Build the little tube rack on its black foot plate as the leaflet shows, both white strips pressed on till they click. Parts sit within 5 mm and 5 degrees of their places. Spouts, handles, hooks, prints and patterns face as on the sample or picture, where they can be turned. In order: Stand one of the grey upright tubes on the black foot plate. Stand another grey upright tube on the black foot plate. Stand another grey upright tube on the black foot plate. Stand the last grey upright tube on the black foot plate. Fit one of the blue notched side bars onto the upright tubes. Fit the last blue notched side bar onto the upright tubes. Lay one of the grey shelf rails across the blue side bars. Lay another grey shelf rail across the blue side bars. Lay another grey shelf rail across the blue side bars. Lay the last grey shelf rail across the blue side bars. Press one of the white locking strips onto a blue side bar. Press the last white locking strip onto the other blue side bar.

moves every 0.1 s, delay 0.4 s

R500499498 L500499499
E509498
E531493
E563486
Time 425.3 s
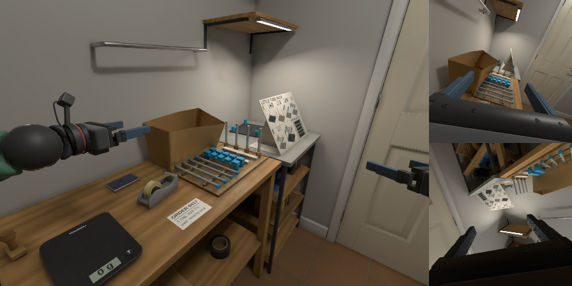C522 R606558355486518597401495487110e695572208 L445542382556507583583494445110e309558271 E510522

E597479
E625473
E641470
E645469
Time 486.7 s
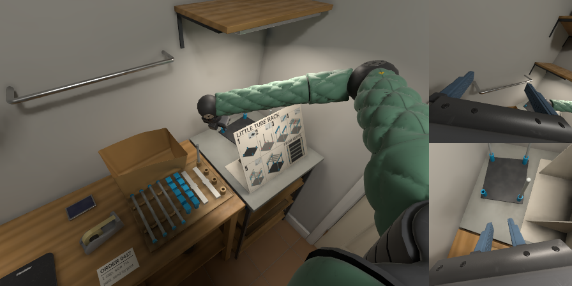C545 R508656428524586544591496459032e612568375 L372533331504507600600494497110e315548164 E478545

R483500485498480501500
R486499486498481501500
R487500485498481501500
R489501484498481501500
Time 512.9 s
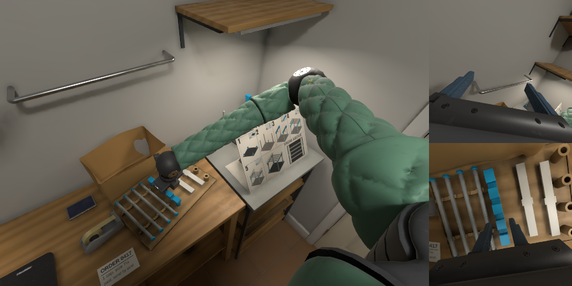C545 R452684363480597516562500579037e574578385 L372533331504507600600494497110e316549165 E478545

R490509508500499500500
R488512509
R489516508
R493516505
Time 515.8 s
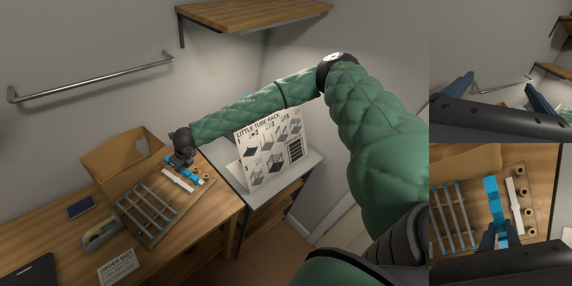C545 R466671382480597517564500577022e591566383 L372533331504507600600494497110e315549165 E478545

R532479541500504500500e520488492
R531480543501504500500e517488493
R529484543501504500500e511491495
R531488544500504499500
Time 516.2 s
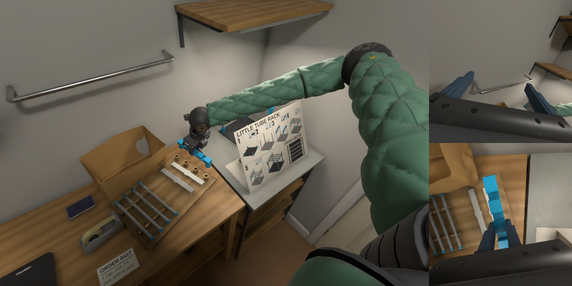C545 R480662399480597517567500574022e605558379 L372532331504507600600494497110e315548164 E478545

R533489544500504500500
R535493542
R536495541e510500496
R538495541500501500500e507499496
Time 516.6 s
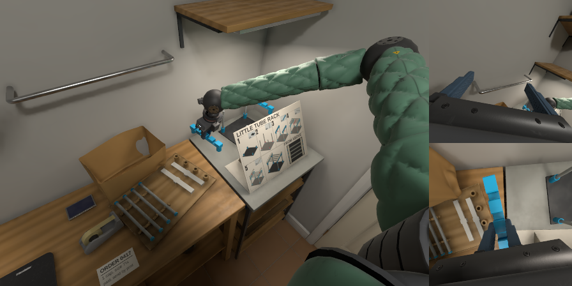C545 R493655417482597518571500570022e615554375 L372533331504507600600494497110e315548164 E478545

R537495538e506501497
R535496536e504503498
R530497531
R520497521
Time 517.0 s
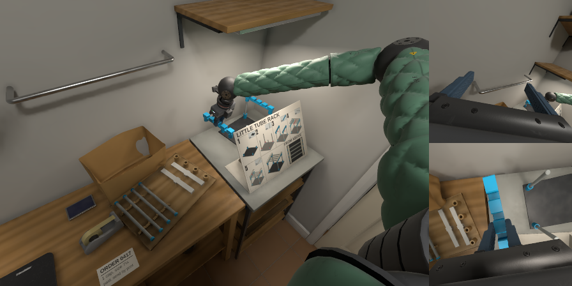C545 R507652435482597519573501568022e622553371 L372533331504507600600494497110e315548164 E478545

R514497513
R507498505
hold
hold
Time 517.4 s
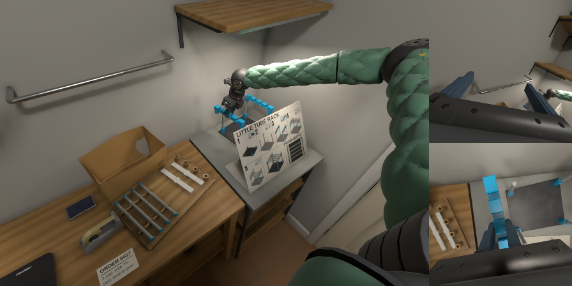C545 R520651450482597518574501568022e626553369 L372533331504507600600494497110e315548164 E478545

hold
hold
hold
R500499499
hold
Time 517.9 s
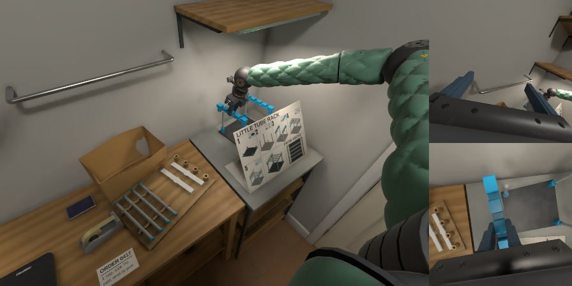C545 R523651452482597519574500568022e627553368 L372533331504507600600494497110e315548164 E478545

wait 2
R506499504501501500500
R512501509
R515504512
R514507511
R509510507e493505504
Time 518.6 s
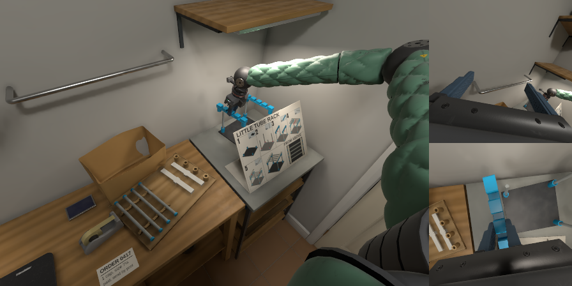C545 R522651452482597519574500568022e626553368 L372533331504507600600494497110e315548164 E478545

R503513502e491505505
R501515500501500500500e491507505
R501515499e491510505
R501516498e488509507
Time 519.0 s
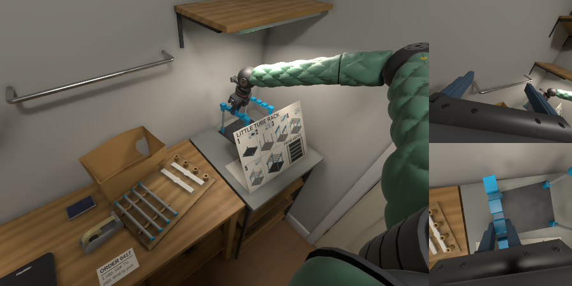C545 R528654457483597519574500567022e627555368 L372533331504507600600494497110e315548164 E478545

R501516499
R501510500
hold
hold
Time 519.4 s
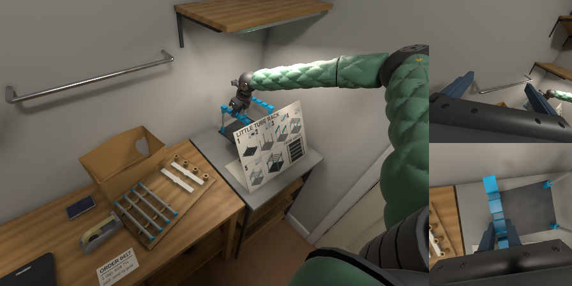C545 R528659458482596520574500567023e626556369 L372533331504507600600494497110e315548164 E478545

R502502499
R501499498500500500515
R501498498
hold
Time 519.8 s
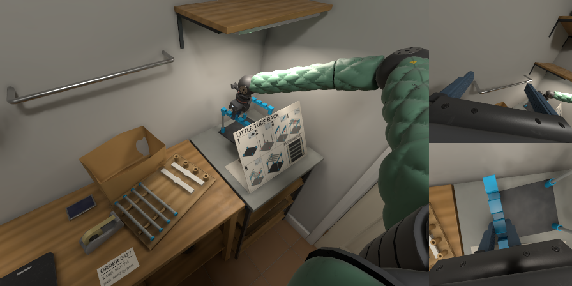C545 R528662458482596520574500567022e625558370 L372533332504507600600494497110e315549165 E478545

hold
hold
hold
R500497499
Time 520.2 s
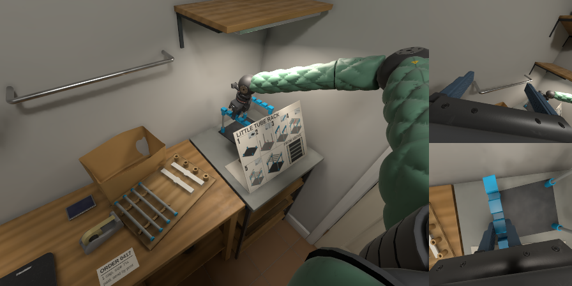C545 R528662457482596520574500567022e625557369 L372533331504507600600494497110e315549164 E478545

R500491500
R500484499
R498478497
R494477492
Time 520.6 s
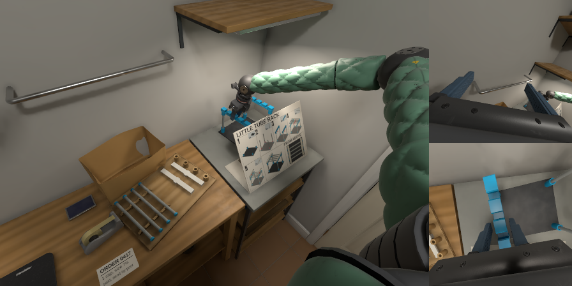C545 R528662457482596520574500567037e626557369 L372533331504507600600494497110e315548164 E478545

R482481482e491493506
R470487472500500500489e486493509
R461492467e483496510
R458496464e481500511
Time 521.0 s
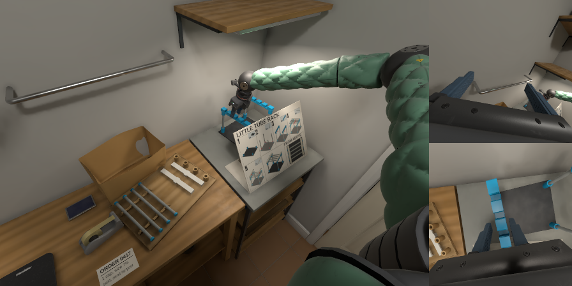C545 R528656457482596520574500567037e627556368 L372533331504507600600494497110e315548164 E478545

R459499463e479502512
R460501461501499501500e479502511
R461504459502499503500e480503511
R463506459502498503500
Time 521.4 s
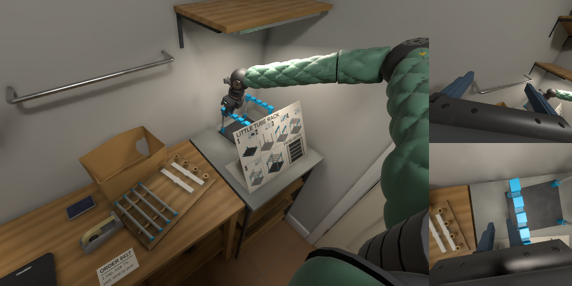C545 R516651447482596521574499567026e624552369 L372533331504507600600494497110e315548164 E478545

R464509458503498504500
R465511458503497504500
R468514457503497505500e482514508
R469515457504497505500e481516508
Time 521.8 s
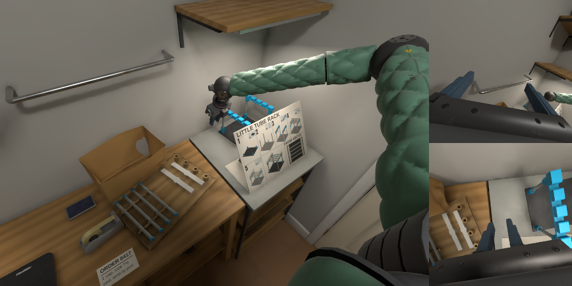C545 R499651431481596522574499567026e619552373 L372533331504507600600494497110e315548164 E478545

R472518456504497505500e479518508
R473520456504497505500
R475520457504497505500
R476522455504498505500
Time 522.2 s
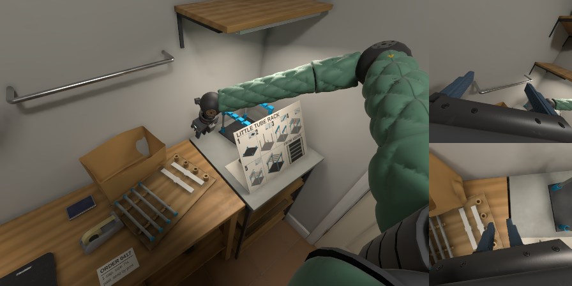C545 R483656414475593525571500570026e612557376 L372533331504507600600494497110e315548164 E478545

R476522456504498505500e478531504
R477523455504497505500e476532503
R478523456504497505500e476534501
R479525455504497505500e476539499
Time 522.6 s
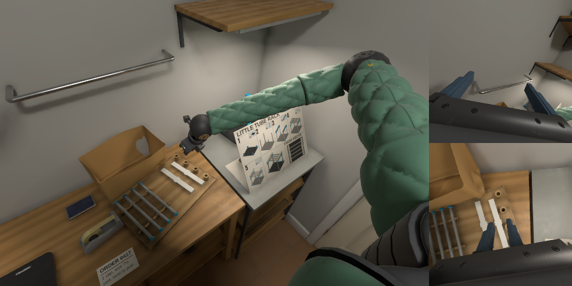C545 R471664396467590530568501573026e606565378 L372532331504507600600494497110e315549165 E478545

R479523457504497505500e475539497
R479524456504497504500e474540496
R481521460504498504500e475537495
R484518466504498504500e478531495
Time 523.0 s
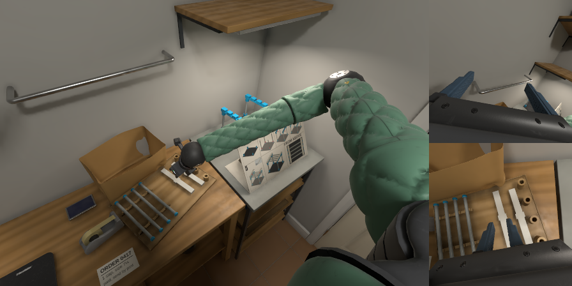C545 R461675377460585534566501575026e597579379 L372533331504507600600494497110e315549165 E478545

R489512476
R494507484501499502500
R498502493
hold
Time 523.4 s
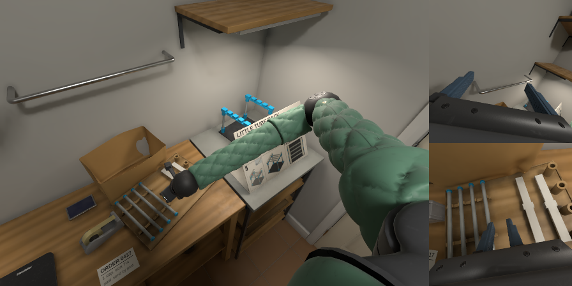C545 R452685359454581537563500578026e588595378 L372533331504507600600494497110e315549165 E478545

hold
R502499500
hold
hold
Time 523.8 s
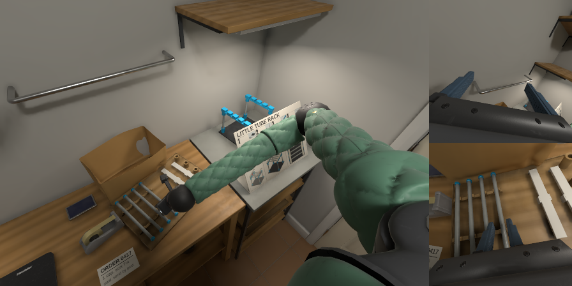C545 R448689352451579538562500579026e584602376 L372533331504507600600494497110e315549165 E478545

R502499500
hold
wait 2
R497500503
R492502507
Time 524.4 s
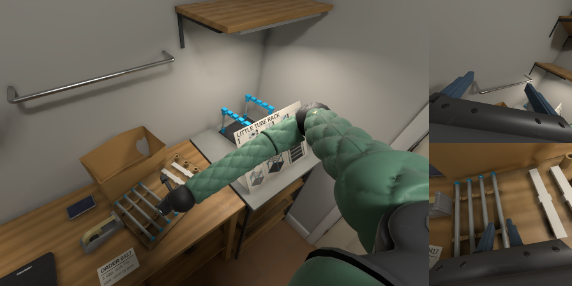C545 R448690352451579538562500579026e584602376 L372533331504507600600494497110e315549165 E478545

R484506512
R480510516e477501504
R481511515
R486512512
R492511506
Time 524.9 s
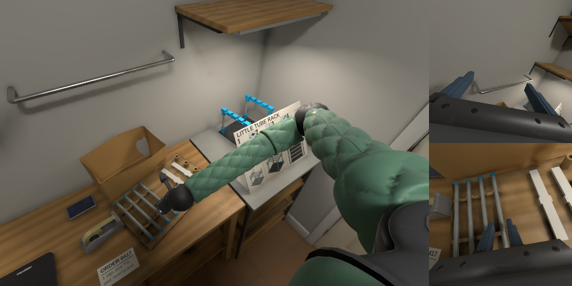C545 R447690354451579538562500579026e583602377 L372533331504507600600494497110e315549165 E478545

R498509503
R501504500
hold
hold
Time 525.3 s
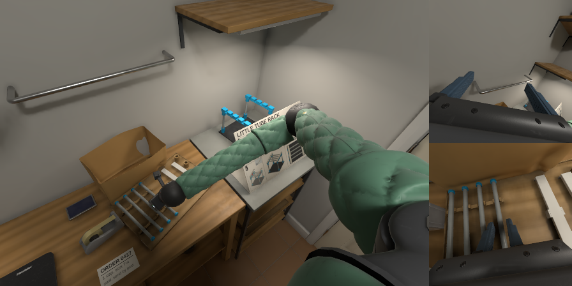C545 R439695360451579538562500579026e576604377 L372533331503507600600494497110e316549165 E478545

R500499500500500500474
hold
hold
hold
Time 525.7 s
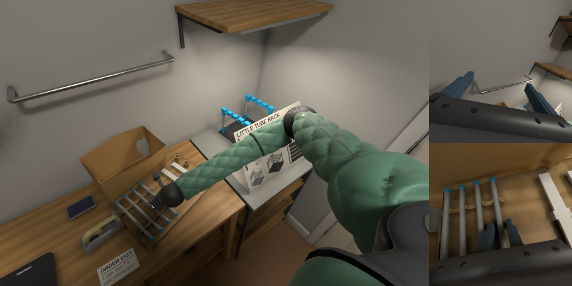C545 R438698361451579538562500579026e575606377 L372533331504507600600494497110e315549165 E478545

hold
hold
hold
hold
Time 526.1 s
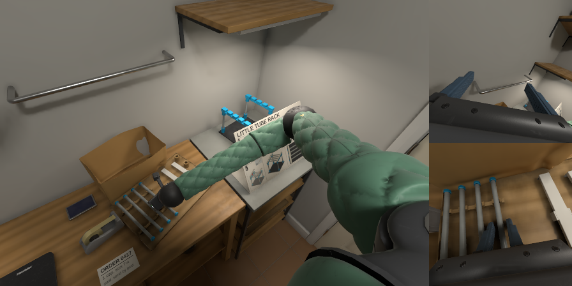C545 R438698361451579538562500579026e575606377 L372533331504507600600494497110e315549165 E478545

R502497499
R505492497
R508485495e503491503
R514475493e509486504
R519468494500502500500e515484504
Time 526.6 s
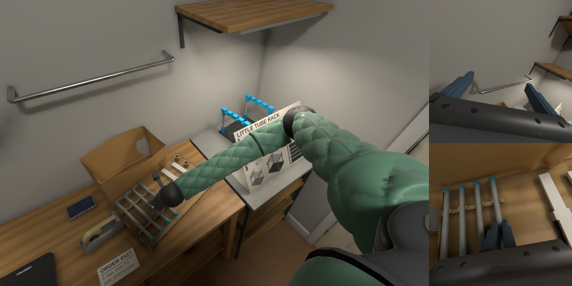C545 R438698361451579538562500579011e575606377 L372533331504507600600494497110e315549165 E478545

R526465503500507501500e521484502
R530467515500513501500e524486500
R532472525500517501500e524489498
R531478530500519501500e522492497
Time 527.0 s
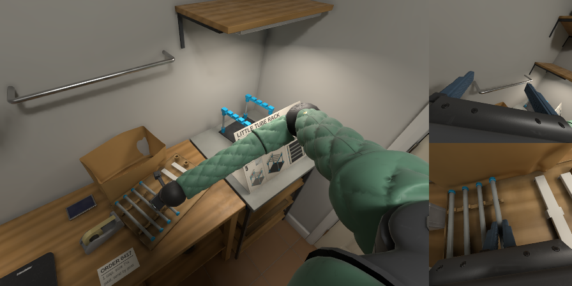C545 R441693359451579538562500579011e578602377 L372533331504507600600494497110e315549165 E478545

R531481533500520501500e520493497
R530482532500520501500e517494497
R529482532500520501500e515494497
R529481534501520501500e515492498
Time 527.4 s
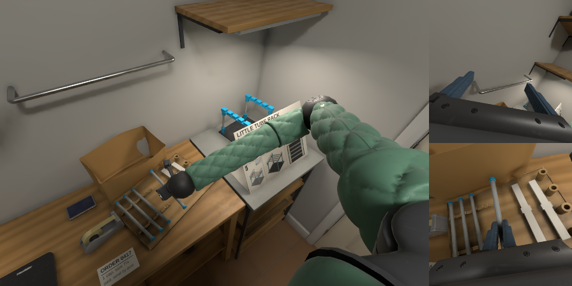C545 R452679365457578545574501567011e589596377 L372533331504507600600494497110e315549165 E478545

R530481534501519501500
R530480536500519501500
R529479536500520501500e510491499
R529477539500520501500e508489500
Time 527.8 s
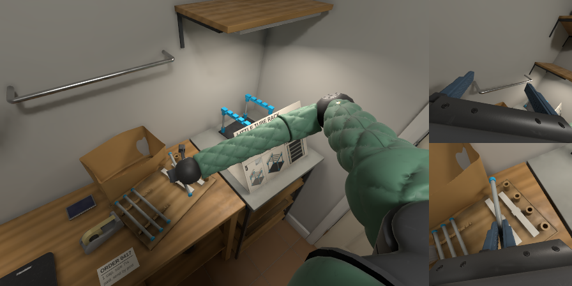C545 R465672379471578556590503543011e598593375 L372533331504507600600494497110e315549165 E478545

R528476540500519501500e507488500
R528476541500519501500e506489500
R528475543500519501500e504489501
R529475545500519501500e501489502
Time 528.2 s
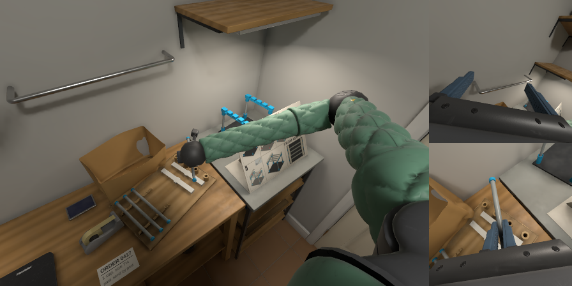C545 R477664394487578562599504515011e605589374 L372533331504507600600494497110e315549165 E478545

R529480546500518501500e501490502
R529485548501517501500
R530490547501516500500
R531493547500515500500
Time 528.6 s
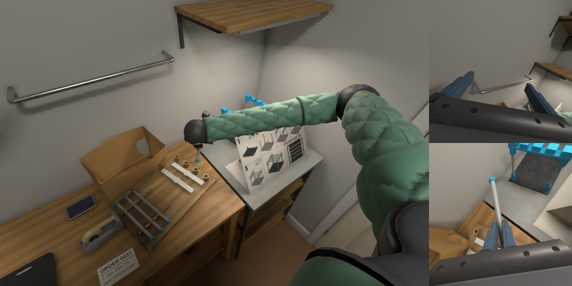C545 R488654412504578563599506487011e610584373 L372533331504507600600494497110e315549165 E478545

R532497548500514501500e496498502
R532499549501514501500e494498503
R531502547501513501500e491500504
R531505548500513501500e488502505
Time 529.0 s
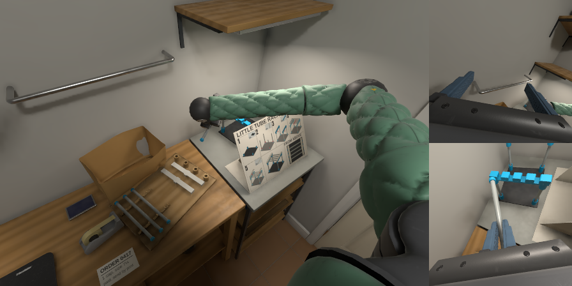C545 R500648432519578560592506462011e612580373 L372533331504507600600494497110e315548164 E478545

R530506546500512501500
R530507546500511501500
R527507540501510500500
R523505533501508500500
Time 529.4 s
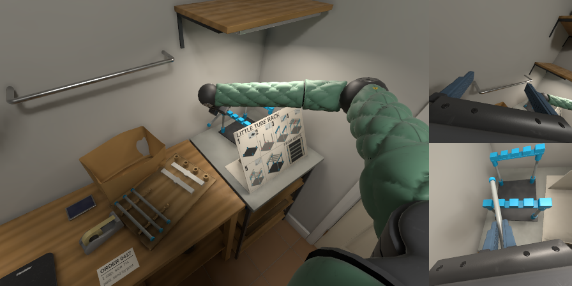C545 R514648453530578555582507444011e611579374 L372533331504507600600494497110e315548164 E478545

R516502523501506500500e484502506
R510500513500503501500
R504499505
hold
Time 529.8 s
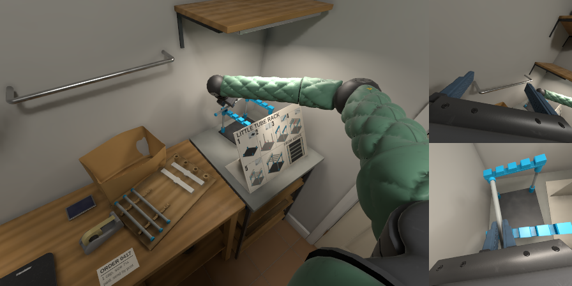C545 R526651471538579549572508431011e608581375 L372533331503507600600494497110e315548164 E478545

hold
hold
hold
hold
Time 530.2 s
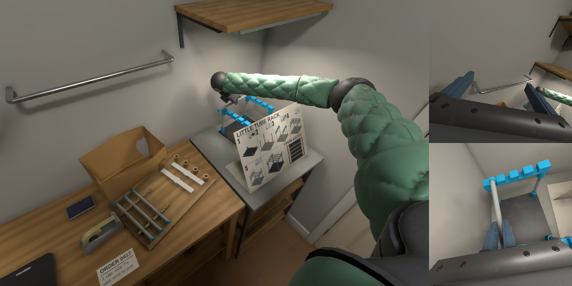C545 R530652478541579546568508427011e605581375 L372533331504507600600494497110e315548163 E478545

R506499504
R512500509
R517501514
R520503516501501500500
R516506513
R510509508
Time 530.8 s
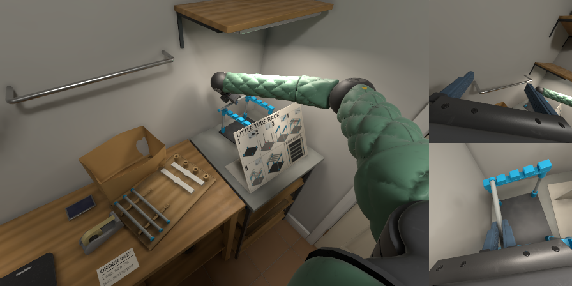C545 R531653479540579546568508427011e605581376 L372533331504507600600494497110e315548164 E478545

R504511503e489505503
R502513500
R501512499
R501510498
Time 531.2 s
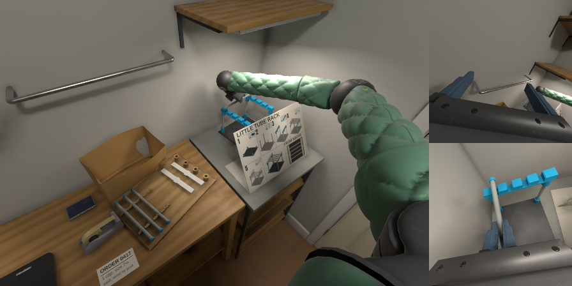C545 R538655486541579546567509426011e606582375 L372533331504507600600494497110e315548164 E478545

R501505499
hold
hold
hold
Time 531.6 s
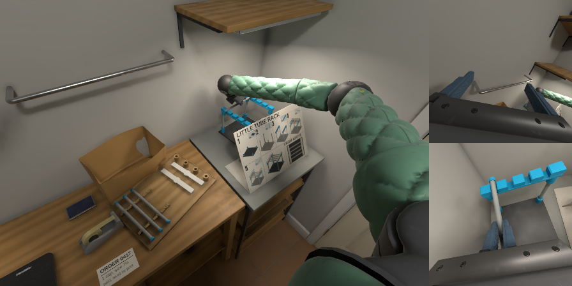C545 R538660486541578547567509426011e605584375 L372533331504507600600494497110e315548163 E478545

R501501499500500500514
hold
hold
hold
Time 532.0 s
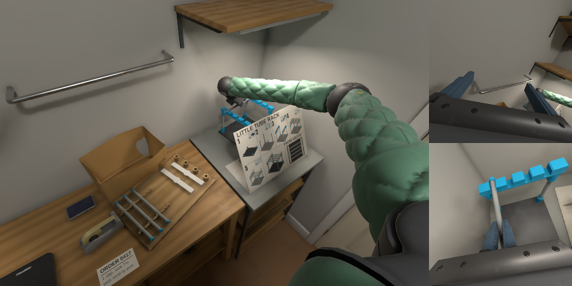C545 R538661487541578547567509426011e604584375 L372533331504507600600494497110e315548164 E478545

R501496499
R502490499
R502483498
R501479496500499500500
